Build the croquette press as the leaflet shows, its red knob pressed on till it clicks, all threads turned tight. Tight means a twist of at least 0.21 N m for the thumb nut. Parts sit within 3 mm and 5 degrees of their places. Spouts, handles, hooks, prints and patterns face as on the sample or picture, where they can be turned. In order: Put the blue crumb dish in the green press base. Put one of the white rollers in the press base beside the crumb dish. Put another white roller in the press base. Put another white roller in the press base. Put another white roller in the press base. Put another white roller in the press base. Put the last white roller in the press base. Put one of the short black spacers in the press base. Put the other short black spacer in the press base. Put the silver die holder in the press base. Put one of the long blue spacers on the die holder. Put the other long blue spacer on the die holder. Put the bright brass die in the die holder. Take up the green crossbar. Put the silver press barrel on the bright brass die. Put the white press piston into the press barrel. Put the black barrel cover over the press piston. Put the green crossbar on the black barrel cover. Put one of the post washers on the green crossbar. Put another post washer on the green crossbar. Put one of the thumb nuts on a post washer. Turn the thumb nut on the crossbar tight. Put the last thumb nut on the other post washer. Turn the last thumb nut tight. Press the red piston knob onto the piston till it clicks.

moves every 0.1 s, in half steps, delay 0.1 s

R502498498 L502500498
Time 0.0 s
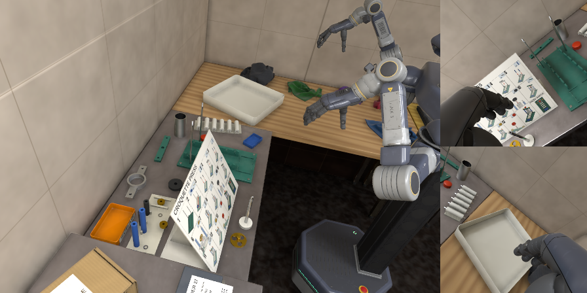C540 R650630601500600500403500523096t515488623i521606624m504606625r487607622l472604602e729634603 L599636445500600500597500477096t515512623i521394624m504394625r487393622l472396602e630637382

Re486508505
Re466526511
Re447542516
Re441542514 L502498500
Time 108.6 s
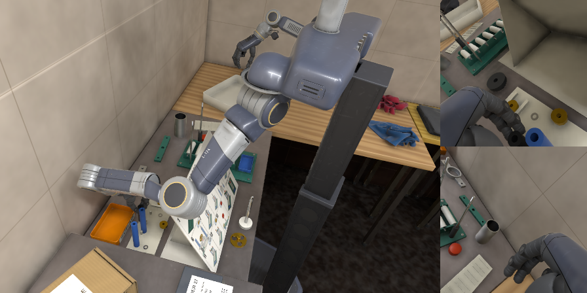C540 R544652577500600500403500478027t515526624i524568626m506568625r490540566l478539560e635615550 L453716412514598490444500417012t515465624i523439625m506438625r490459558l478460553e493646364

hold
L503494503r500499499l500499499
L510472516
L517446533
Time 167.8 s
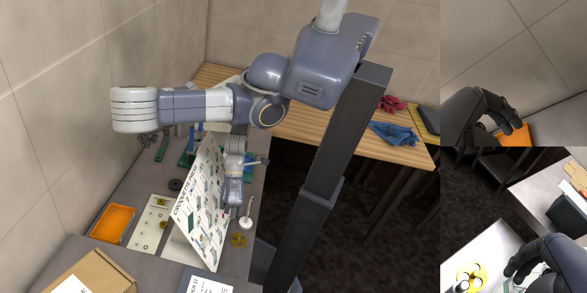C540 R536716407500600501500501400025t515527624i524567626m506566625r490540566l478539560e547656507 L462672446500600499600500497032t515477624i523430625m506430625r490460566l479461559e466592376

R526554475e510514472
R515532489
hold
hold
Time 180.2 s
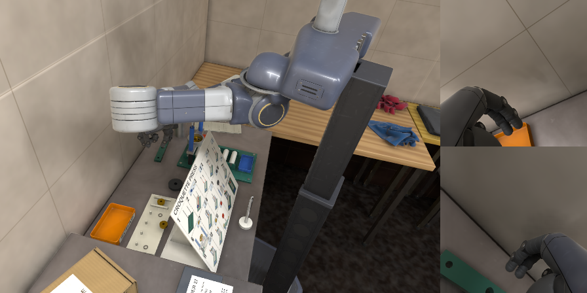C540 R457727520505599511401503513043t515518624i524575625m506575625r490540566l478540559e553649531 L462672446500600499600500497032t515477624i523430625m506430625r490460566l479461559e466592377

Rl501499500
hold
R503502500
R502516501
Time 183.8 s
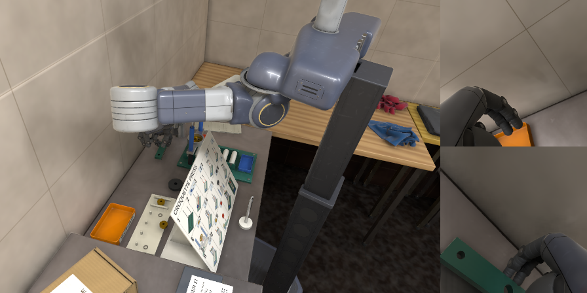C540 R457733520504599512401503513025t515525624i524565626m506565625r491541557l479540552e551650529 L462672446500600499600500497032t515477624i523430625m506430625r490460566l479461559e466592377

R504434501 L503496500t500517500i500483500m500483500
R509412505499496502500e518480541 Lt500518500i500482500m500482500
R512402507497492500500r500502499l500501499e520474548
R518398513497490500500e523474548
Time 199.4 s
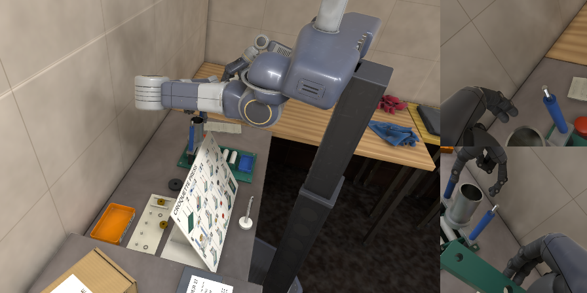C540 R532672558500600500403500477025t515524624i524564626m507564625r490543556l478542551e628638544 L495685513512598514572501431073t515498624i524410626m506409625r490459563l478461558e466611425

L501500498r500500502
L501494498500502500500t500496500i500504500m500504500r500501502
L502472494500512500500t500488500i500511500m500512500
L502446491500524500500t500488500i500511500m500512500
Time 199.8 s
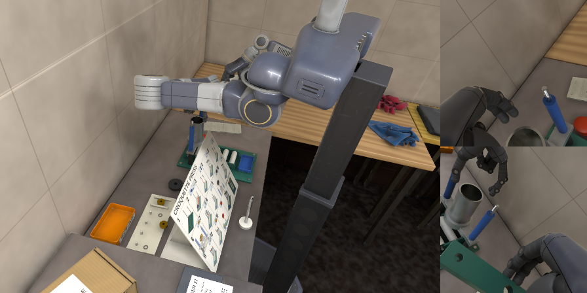C540 R532672558500600500403500477025t515524624i524564626m507564625r490543556l478542551e628638544 L495682513513598513569501428063t515492624i524415626m506414626r490460566l479461560e465609424

L503434484500532500500t500489500i500511500m500512500e484438466
L506432477500536500500t500490500i500512500m500512500e485430462
L510434472500536500500t500491500i500511500m500511500e491430458
L510436469500536500500t500491500i500506500m500506500
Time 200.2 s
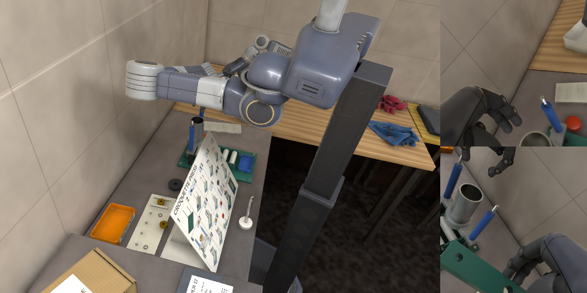C540 R532672558500600500403500477025t515524624i524564626m507564625r490543556l478542551e628638544 L497666508516598509546501411031t515477625i524431626m506432626r490460566l479461560e462595416

Rt502518495 L511440465498538499500t500498499i500503499m500502499
L512442458498538499500t501489497i499507498m500507497r500500498l500500498
L513446453500538500500t500497499i500502499m500502499r500500499l500500499
L514452449500538500500t501488497i499505499m500505498r500500498l500500498
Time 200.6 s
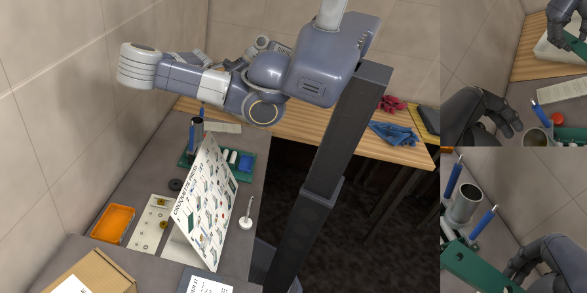C540 R532672558500600500403500477025t515524624i524564626m507564625r490543556l478542551e628638543 L499655500517598504522500402018t515470623i523436624m506436624r490460565l479461559e463582404

L515458445501536498500t502482494i499509498m500508497r500500497l501500497
L517462442501536498500t500505502i501497501m501497502r500500501l500500501
L519470437500538500500
L518478434500538500500i501493502l500500502
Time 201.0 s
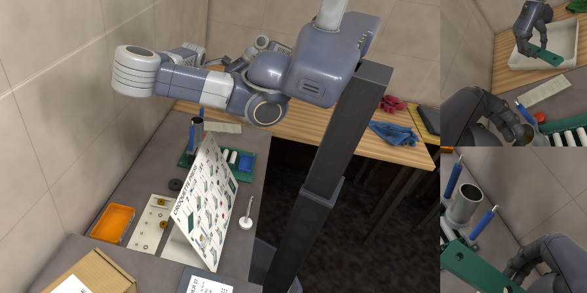C540 R532672558500600500403500477025t515524624i524564626m507564625r490543556l478542551e628637543 L503647488518598500494501400018t516468623i524436625m507436625r490460565l478461559e464582390

L518486432498538499500r500500501
L519492430497538500500e508536447
L516498430499538502500e511534452
L518502432500538500500e513534456
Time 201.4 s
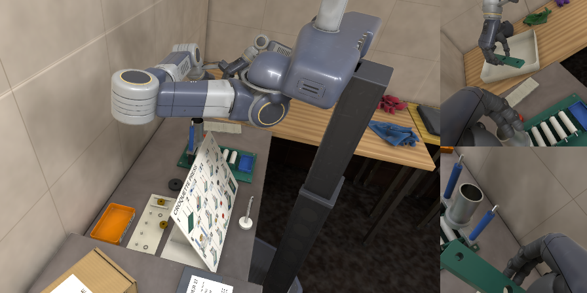C540 R532672558500600500403500477025t515524624i524564626m507564625r490543556l478542551e628638544 L506645473517598494466500406024t515473624i524434625m507434626r490460566l479461559e466590377

L518506432500538500500
L519510430500538500500
L522514433500538500500
L525518435497538500500e511522475
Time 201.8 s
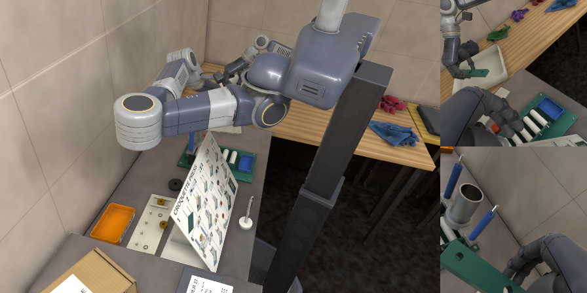C540 R532672558500600500403500477025t515524624i524564626m507564625r490543556l478542551e628638544 L510647458515598490441501419025t515473624i524434625m507434626r490460566l479461559e469598368

L526522438497536500500e511516483
L529524441500536500500e513520482
L533528444500538500500e507520488
L536532447500538500500e504518495
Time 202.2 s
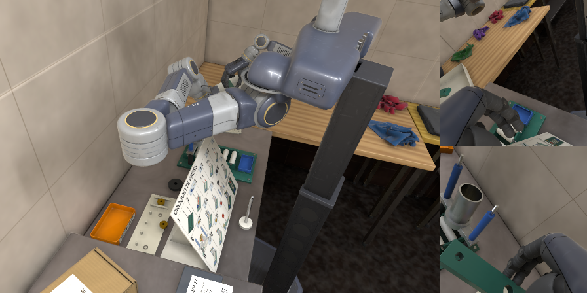C540 R532672558500600500403500477025t515524624i524564626m507564625r490543556l478542551e628638544 L517652445511598486421500439025t515473624i524434625m507434626r490460566l479461559e472602364

L537534450500536500500
L540536452500536500500
L543538458499538502500
L543540461499536502500
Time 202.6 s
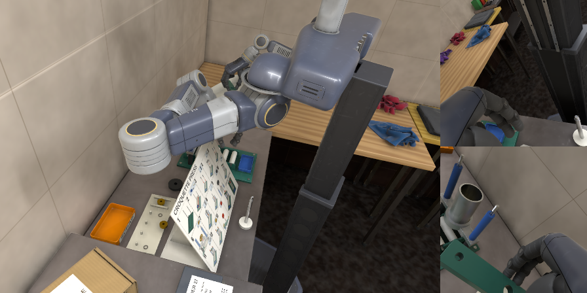C540 R532672558500600500403500477025t515524624i524564626m507564625r490543556l478542551e628638544 L526662434506598483405500468025t515473624i524434625m507434626r490460566l479461559e472607365

L544542463500536500500e487514528
L547544466500536500500
L546546470500536500500
L546546473500536500500
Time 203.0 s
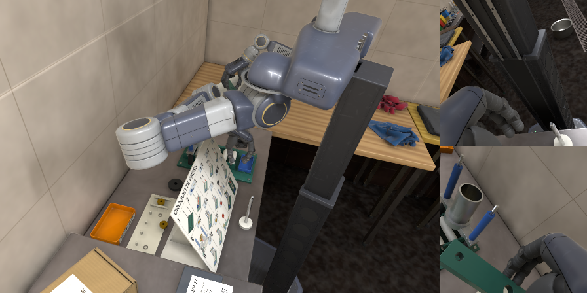C540 R532672558500600500403500477025t515524624i524564626m507564625r490543556l478542551e628638544 L535672427501598482400500495025t515473624i524434625m507434626r490460566l479461559e468612373

L546546473501536498500
L544548472501536498500
L542552475500538500500
L536556478502536501500
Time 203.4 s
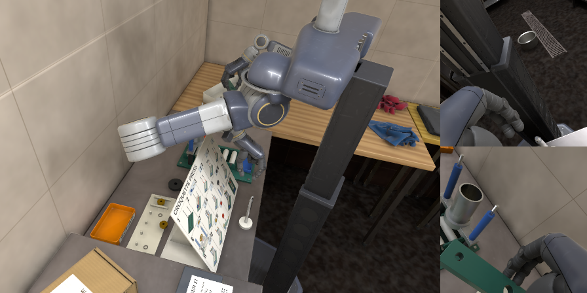C540 R532672558500600500403500477025t515524624i524564626m507564625r490543556l478542551e628638544 L544682422497598482402500520025t515473624i524434625m507434626r490460566l479461559e466620388

L528556482502534501500
L522552487500530500500
L512532492500518500500
hold
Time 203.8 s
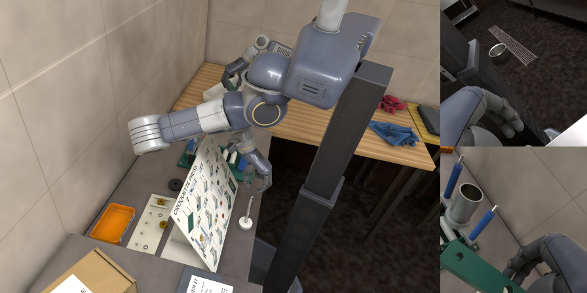C540 R532672558500600500403500477025t515524624i524564626m507564625r490543556l478542551e628638544 L548692420493598484409500540025t515473624i524434625m507434626r490460566l479461559e467628400

hold
hold
hold
hold
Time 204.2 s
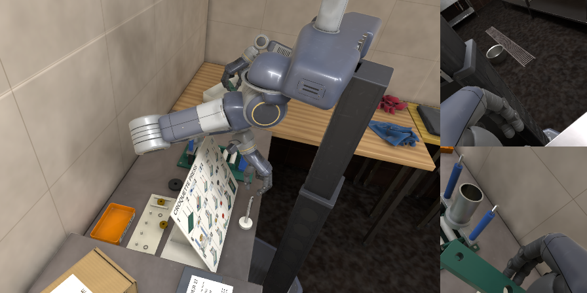C540 R532672558500600500403500477025t515524624i524564626m507564625r490543556l478542551e628638544 L548692420493598484409500540025t515473624i524434625m507434626r490460566l479461559e467628400

L500502500
hold
L501500498
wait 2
L503522497
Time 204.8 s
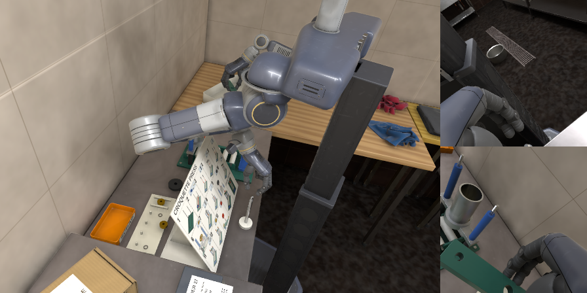C540 R532672558500600500403500477025t515524624i524564626m507564625r490543556l478542551e628638544 L548693420493598484408500540025t515473624i524434625m507434626r490460566l479461559e467628400

L503542497
L501546496
L500542497
L501532498
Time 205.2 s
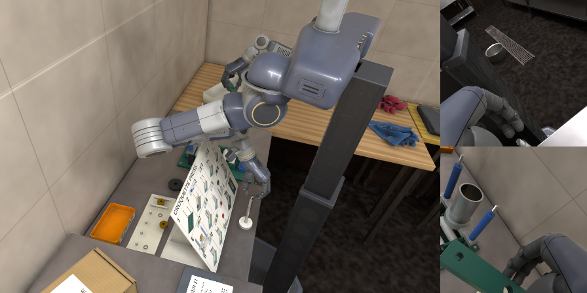C540 R532672558500600500403500477025t515524624i524564626m507564625r490543556l478542551e628638544 L548702420493598484408500540025t515473624i524434625m507434626r490460566l479461559e469631400

L503522497
L501512496
hold
hold
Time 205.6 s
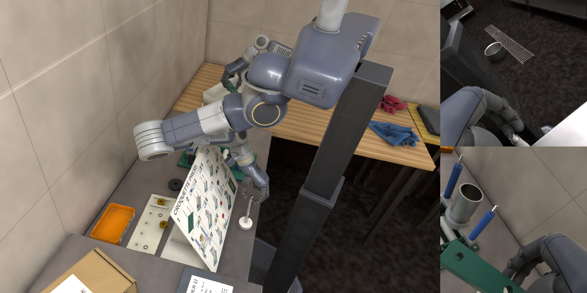C540 R532672558500600500403500477025t515524624i524564626m507564625r490543556l478542551e628638544 L548705420493598484408500540025t515473624i524434625m507434626r490460566l479461559e470633400

Lt500495500i500504500m500505500
Lt500494500i500505500m500506500
Lt500494500i500505500m500506500
Rt503518496 L501500498t500495500i500506500m500506500
Lt500495500i500506500m500506500
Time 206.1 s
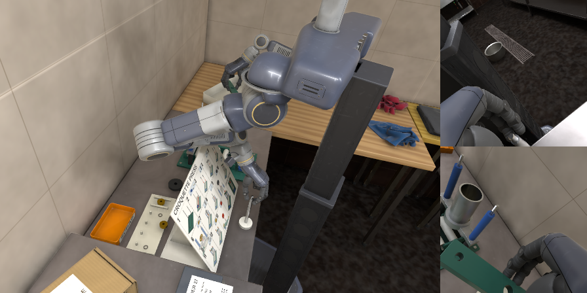C540 R532672558500600500403500477025t515524624i524564626m507564625r490543556l478542551e628638544 L548705420493598484408500540011t516466625i524440626m507441626r490460566l479461559e470633400

Lt499495500i500506500m500506500
Li500506500m499501500
Lt500497499i499502499m499503499
Lt501491497i499503498m499505497r500500499l500500499
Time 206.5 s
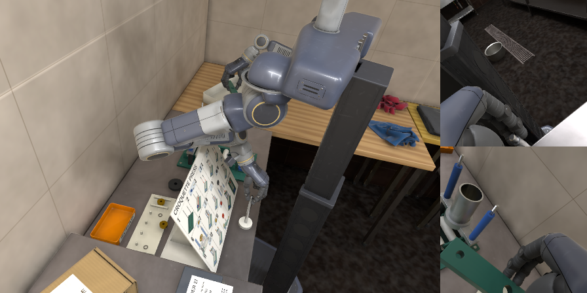C540 R532672558500600500403500477025t517524624i524564626m507563624r490543556l478542551e628638544 L548705420493598484408500540005t515464625i524445626m506444626r490460566l479461559e470633401

Rt500519495m499491496 Lt501488496i499504498m500507497r500500497l501500497
L501498498t501489496i499505498m500506497
L501488498i499506498m500507497r500500497l501499497
L500478497r500500497
